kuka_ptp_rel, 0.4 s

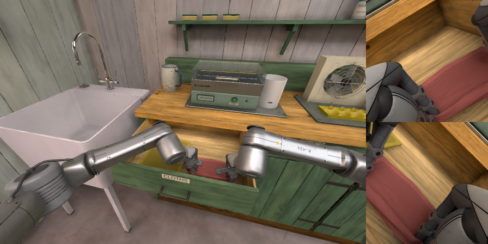R joints 30 73 -32 133 -140 91 -105, 482 -328 725, -1 -7 -100, 94 -34 2, 4, tips 16 33 135, 25 52 135, 7 54 136, -11 52 132. L joints 70 17 -63 88 -133 65 -130, 560 -193 724, -6 -13 -99, -82 57 -3, 0, tips 17 -40 135, 26 -56 136, 7 -57 136, -11 -52 132. Torso joints 535. Camera 141 -27 1255, 81 -23 -54, -28 -96 0

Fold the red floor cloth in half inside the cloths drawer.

R: PTP_REL {A1 0.03, A2 -0.06, A3 -0.05, A4 0.23, A5 -0.04, A6 0.23, A7 0.17}
R: GRIP(38.9)
R: SET_thumb({thumb_x -3.0, thumb_y -23.4, thumb_z 3.0})
R: SET_index({index_x 0.5, index_y 31.4, index_z 2.3})
R: SET_middle({middle_x 0.3, middle_y 26.5, middle_z 1.6})
R: SET_ring({ring_x 0.0, ring_y 26.0, ring_z 0.3})
L: PTP_REL {A1 -0.06, A2 0.20, A3 -0.03, A4 0.40, A5 -0.03, A6 0.10, A7 0.18}
L: GRIP(39.6)
L: SET_thumb({thumb_x -5.0, thumb_y 31.3, thumb_z 3.5})
L: SET_index({index_x 0.4, index_y -31.9, index_z 2.3})
L: SET_middle({middle_x -0.2, middle_y -25.2, middle_z 1.1})
L: SET_ring({ring_x 0.0, ring_y -22.9, ring_z -0.4})
